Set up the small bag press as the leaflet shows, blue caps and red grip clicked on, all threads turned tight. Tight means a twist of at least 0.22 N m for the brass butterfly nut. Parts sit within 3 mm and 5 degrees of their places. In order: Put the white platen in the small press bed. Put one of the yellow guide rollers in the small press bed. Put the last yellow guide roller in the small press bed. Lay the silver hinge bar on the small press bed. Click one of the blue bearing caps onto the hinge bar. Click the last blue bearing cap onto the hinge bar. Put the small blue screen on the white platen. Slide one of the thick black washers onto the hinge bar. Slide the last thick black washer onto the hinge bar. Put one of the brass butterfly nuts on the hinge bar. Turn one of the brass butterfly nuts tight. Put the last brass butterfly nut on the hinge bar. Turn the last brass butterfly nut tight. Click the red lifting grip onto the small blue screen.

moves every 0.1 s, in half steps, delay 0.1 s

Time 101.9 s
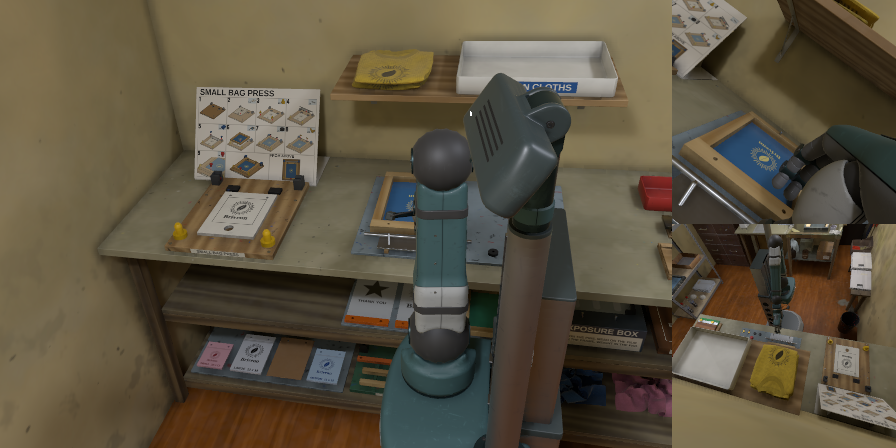C535 R533723567492594533520469593032t515523624i522571625m504570625e531620460

R497520514487502503500i499513500
R497522514487502504500
R496522516487502504500
R499522515485502503500
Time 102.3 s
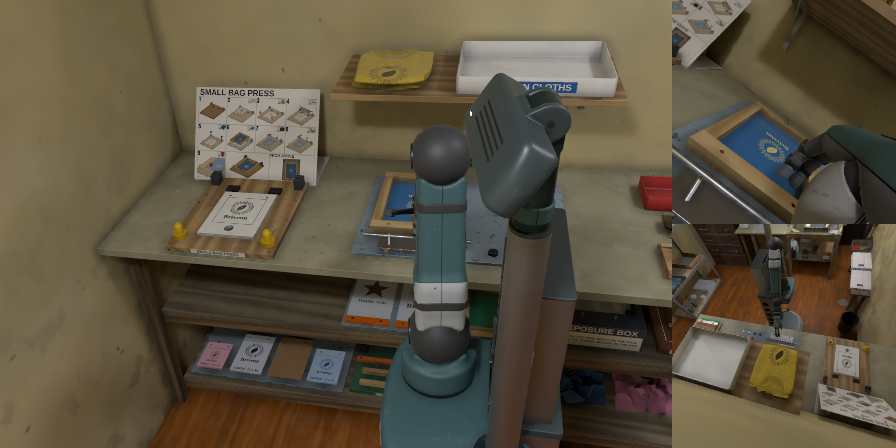C535 R533727569490596525522478595063t515507624i521586625m504586625e531620465

R499520515487500503500
R498518512490500502500
R499516511490502502500
R499514511490502502500
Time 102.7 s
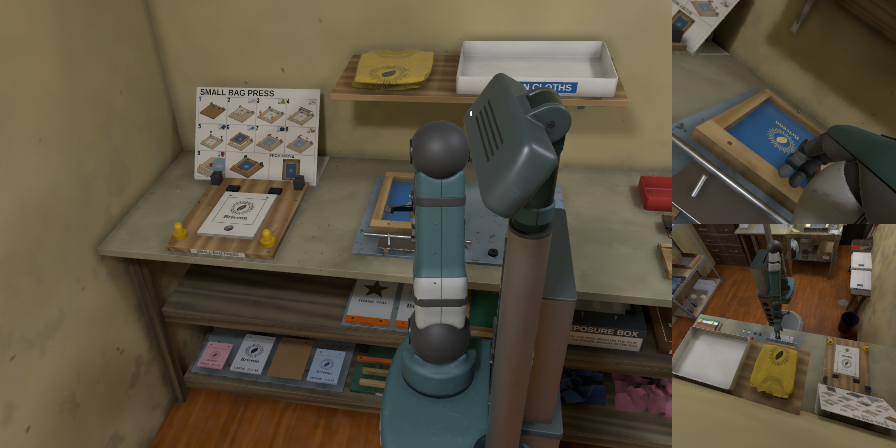C535 R532731572489598516523487597064t515507624i521586625m504586625e531622472

R500512509492502503500
R499508506
R499504502497500501500
hold
